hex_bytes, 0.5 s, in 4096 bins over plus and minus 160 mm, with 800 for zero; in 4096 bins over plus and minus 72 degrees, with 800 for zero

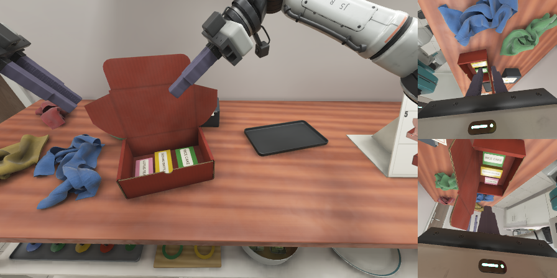R -71 159 357, -73 66 -19, 26 1 -96, 0. L -319 189 359, 53 84 12, -24 1 97, 26. Base. Camera 394, 0 64 77, 100 0 0

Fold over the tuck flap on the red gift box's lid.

6F35774337FF7607FEFD1687801C0E7EF8057DFCBF800800800
